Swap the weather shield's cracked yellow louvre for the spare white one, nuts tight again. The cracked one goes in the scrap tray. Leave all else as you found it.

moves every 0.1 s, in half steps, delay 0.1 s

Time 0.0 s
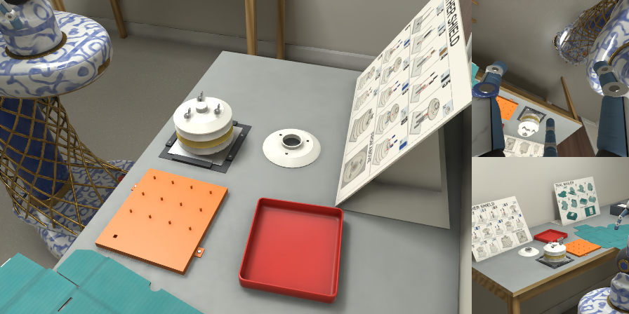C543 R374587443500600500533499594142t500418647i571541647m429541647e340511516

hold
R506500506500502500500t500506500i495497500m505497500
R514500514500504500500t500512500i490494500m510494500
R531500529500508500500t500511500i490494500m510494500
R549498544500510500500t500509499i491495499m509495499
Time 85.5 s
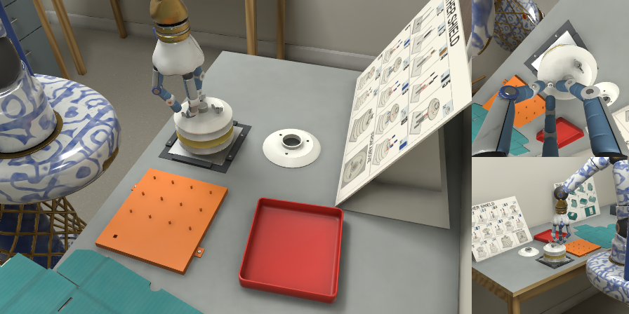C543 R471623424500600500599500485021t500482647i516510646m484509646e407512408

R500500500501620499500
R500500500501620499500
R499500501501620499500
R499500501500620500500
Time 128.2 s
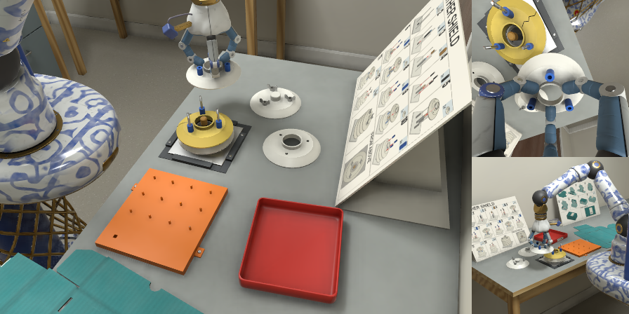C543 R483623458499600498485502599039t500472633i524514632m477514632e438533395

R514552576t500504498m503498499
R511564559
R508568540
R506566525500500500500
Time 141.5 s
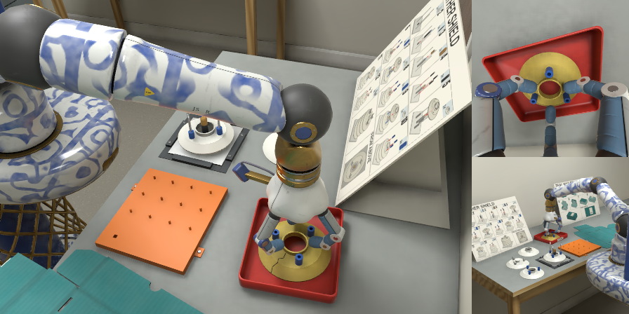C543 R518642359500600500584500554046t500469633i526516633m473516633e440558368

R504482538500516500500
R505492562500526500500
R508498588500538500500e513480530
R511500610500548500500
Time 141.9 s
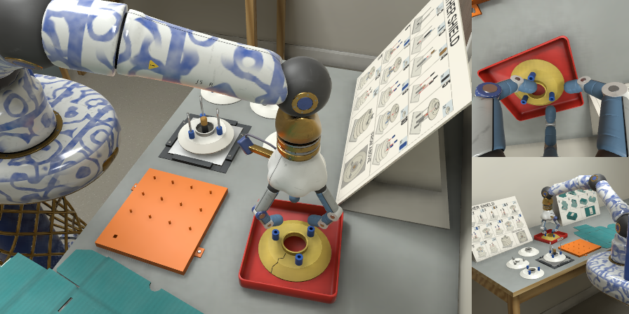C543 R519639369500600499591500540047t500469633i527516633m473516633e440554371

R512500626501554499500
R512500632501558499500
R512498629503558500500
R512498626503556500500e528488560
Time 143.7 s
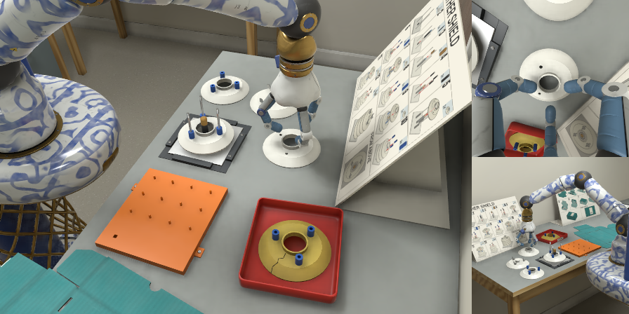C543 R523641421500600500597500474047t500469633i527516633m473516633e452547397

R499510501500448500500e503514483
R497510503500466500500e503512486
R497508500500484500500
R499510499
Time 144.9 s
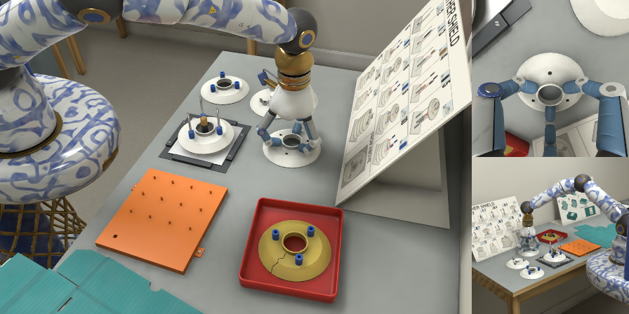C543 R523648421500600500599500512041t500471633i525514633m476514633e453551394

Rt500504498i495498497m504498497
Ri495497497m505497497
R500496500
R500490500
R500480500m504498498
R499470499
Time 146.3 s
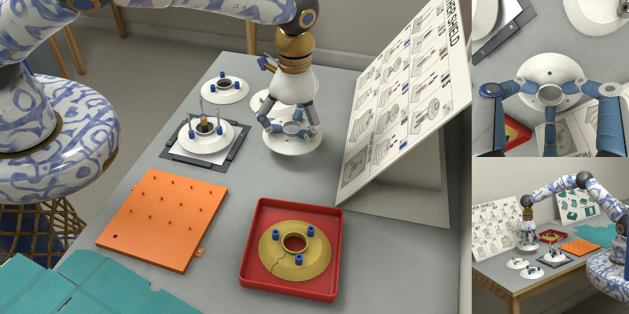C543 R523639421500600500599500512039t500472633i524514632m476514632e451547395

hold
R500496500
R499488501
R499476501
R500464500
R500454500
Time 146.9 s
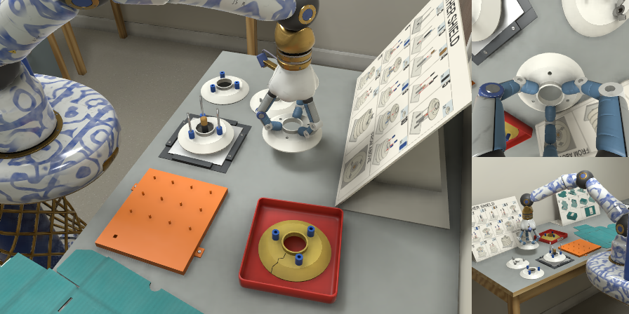C543 R522637421501600500599499512039t500472633i524514632m476514632e450546395

R497450500
R492452500500502503500e486484500
R483456503499506501500e482480498
R467468507500512500500
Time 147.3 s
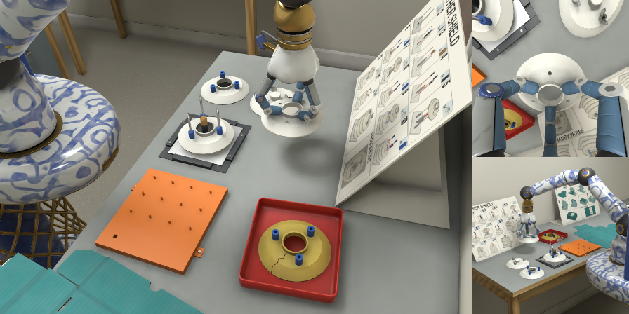C543 R522627421500600500599500511039t500472633i524514632m476514632e447542396

R448480510500516500500
R428490512501522501500
R412496517501528501500
R401500519501534501500
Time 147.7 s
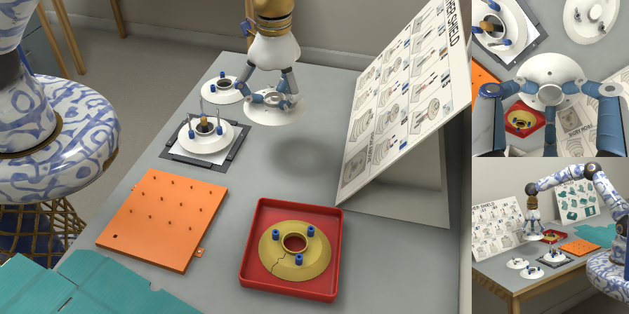C543 R511622423501600500600499499039t500472633i524514632m476514632e439533395

R397500518501538501500
R401500516500536503500e431448524
R412500517500530503500e438458525
R429502514501522501500e449470525
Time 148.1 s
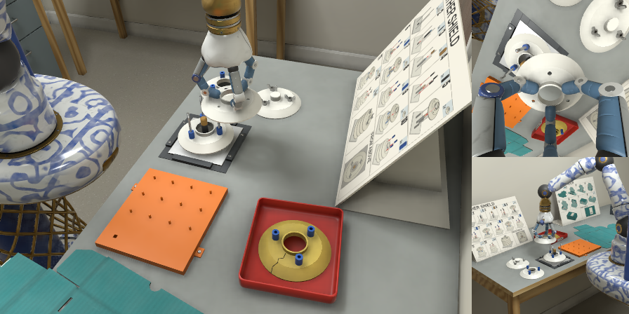C543 R490622427501600500596499474039t500472633i524514632m476514632e423521400

R448504510501514501500e462478521
R467504504501508501500e480488511
R484502504501506501500e492496503
hold
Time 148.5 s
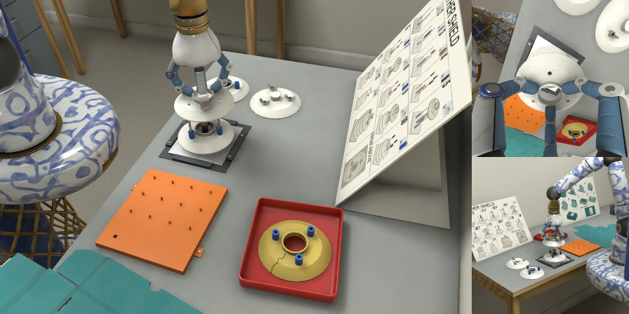C543 R478623429501600500593499462039t500472633i524514632m476514632e415515405

hold
hold
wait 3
R499500499
hold
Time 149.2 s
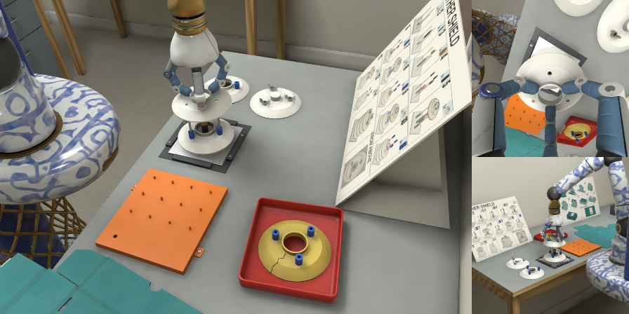C543 R478623429500600500592500461039t500472633i524514632m476514632e414515405

hold
hold
R500506500499498501500
R499512499
R500516500
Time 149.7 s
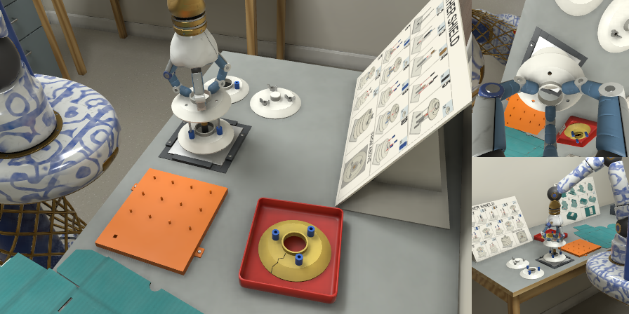C543 R478624429500600500592500461039t500472633i524514632m476514632e415515405

R500514500
R500512500
R500512500t500504498i496497498m503497498
R499516501
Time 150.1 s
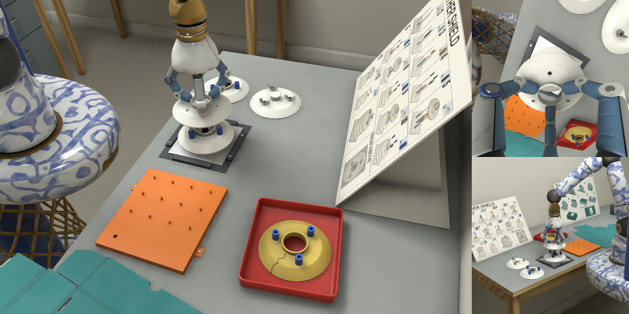C543 R478627429499600500592500462039t500472633i524514632m476514632e417516404

R499520499
R499526499
R500530500
R500532500
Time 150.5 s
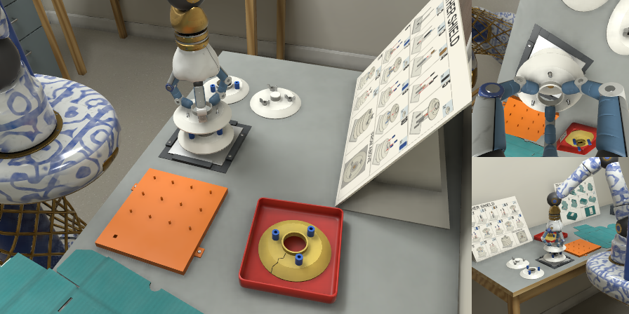C543 R477631429499600500592500462039t500473632i524514632m476513632e420518403

R500530500
R500524500
R500520500
R500512500
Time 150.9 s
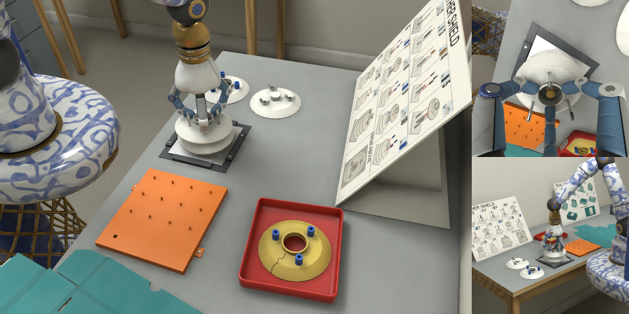C543 R478638429499600500592501462039t500473632i524514632m476513632e424520402

R500506500
hold
hold
hold
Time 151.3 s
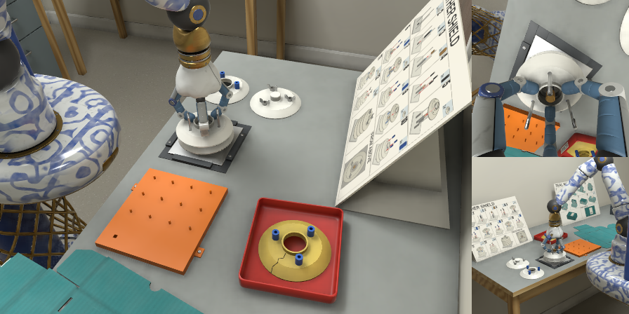C543 R478639429499600500592500462039t500473632i524514632m476513632e425521402

Rt500502499i498499499m502499499
Rt500499500i499500500m501500500
Ri501500500m499500500
Rt500498500i502501500m499501500
Rt500498500i502501500m498501500
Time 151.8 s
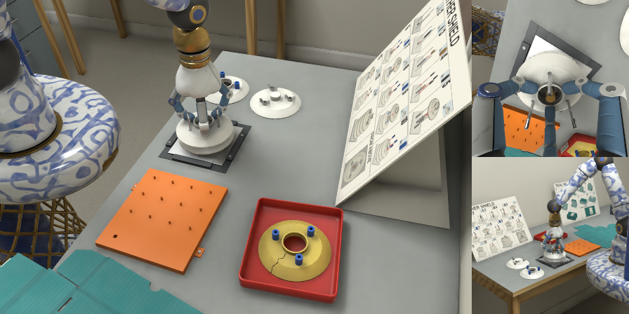C543 R478639429500600500592500462042t500471632i525514632m475514632e425521402

Ri502501500
hold
R500500500t500499500m499501500
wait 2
R500494500
R500486500
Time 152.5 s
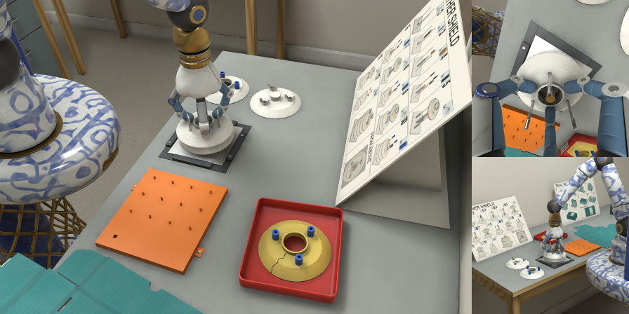C543 R478639429499600500592500462046t500469632i527515632m473515632e425521402

R499470499
R499454499
R500444500
R500444500
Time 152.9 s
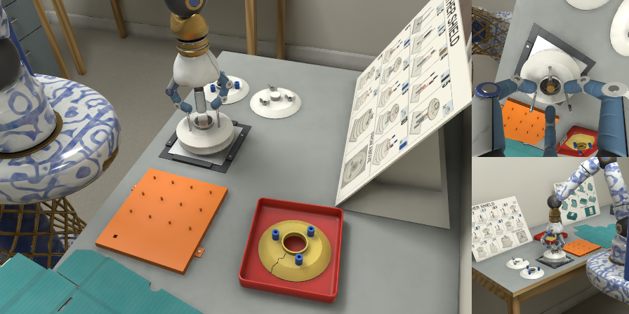C543 R477632429500600500592500462046t500469632i527515632m473516632e421518403

R500458500
R501474499t500502500i498499500m502499500e486494500
R506488489500502500500t500507500i493496500m507496500e497500492
R510496476t500511500i490495500m510494500
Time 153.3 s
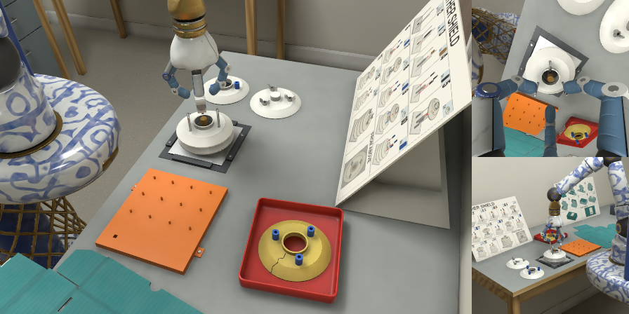C543 R478624429500600500592500462044t500470632i526515632m474515632e415515405

R521500453500504500500t500511500i490494500m510494500
R533500434t500501499i499499499m501499499
R544500411500502500500t500502498i496498497m504498497
R551500393500502500500t500501501i498499501m503499501
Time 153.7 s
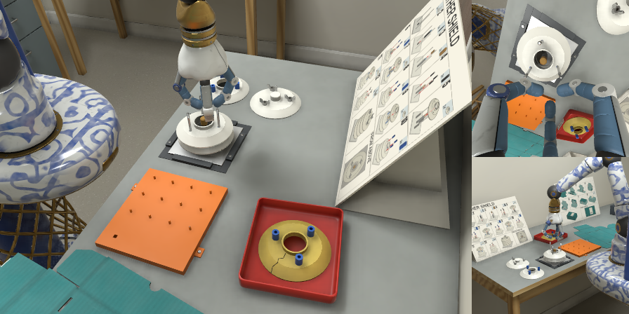C543 R483624418500600500591500460025t500479632i518510632m482510632e416517401

R556500386m503499501
R556502386499504499500t500500501i501500501m499500501e526540444
R554508384t500503499i496498498m504498498
R554520384t500502500i499500500m501500500
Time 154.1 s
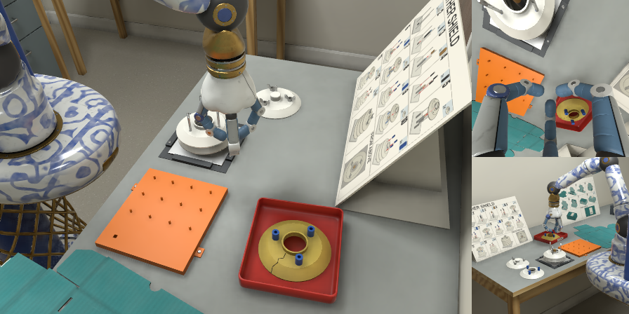C543 R495624394500600501591501458021t500481633i516509632m484509632e422524389

R556542386497502500500t500502499i497499499m503498499
R554558390t500505498i494496497m506496497
R546562410t500500501i501500501m499500501
R534556432t500499501
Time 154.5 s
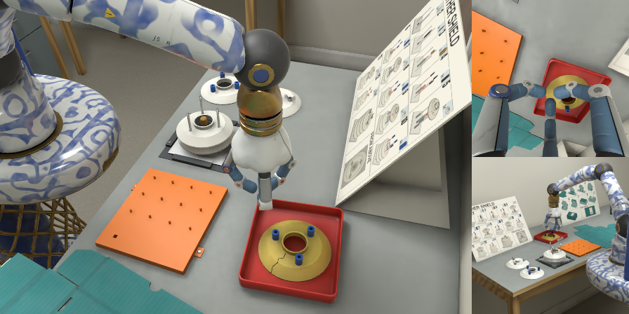C543 R506634370499600501590501457011t500485631i511506630m489506630e431538378

R521538459497502497500
R510520479
R504508493
hold
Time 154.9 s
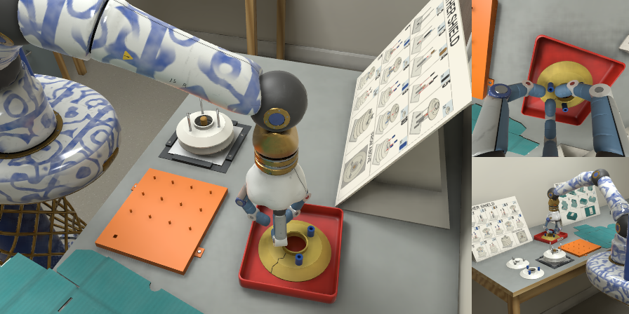C543 R510641362500600500590500456017t500483632i514508633m486508632e436547373

hold
hold
hold
R500504500
R501510499
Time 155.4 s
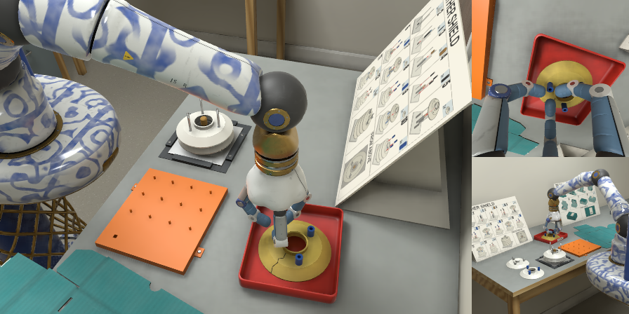C543 R511641362500600499590500456018t500483632i515508633m486508632e436547373

R501520499
R500526500
R500524500
R500514500t500503500i498499500m502499500e501512490
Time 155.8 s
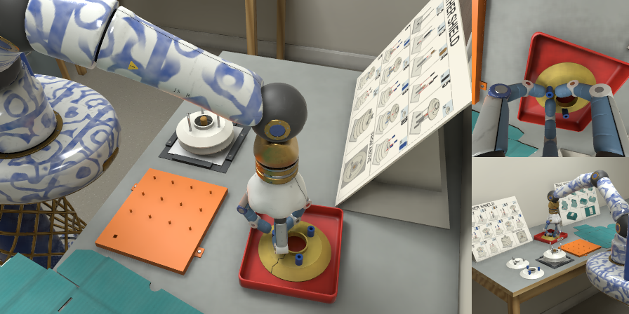C543 R511645362500600499590500456018t500483632i515508633m486508632e437548373

R500506500t500505500i496498500m504498500e497508492
Rt500505500i496498500m504498500e500502497
Rt500504500i496497500m504498500
Rt500502500i498499500m502499500
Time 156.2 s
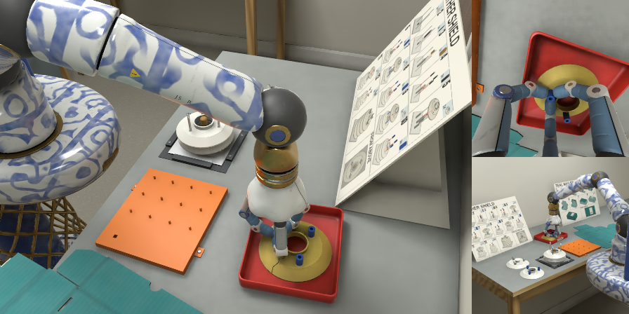C543 R511647362500600499590500456010t500488633i511507633m489507633e437550372

Rt500501499i497498498m503498498
Rt500502498i495498496m505497496
hold
Ri496498497m504498497
